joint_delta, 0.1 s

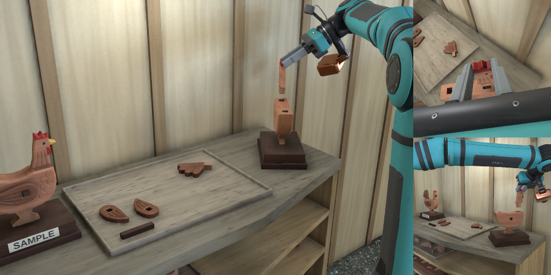R joints 20 3 89 54 91 86, 707 -38 277, 24 78 -58, 96 -29 1, 28. Camera -454 515 565, 89 -24 -38, -26 -96 -1

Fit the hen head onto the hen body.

R504508504505511534472
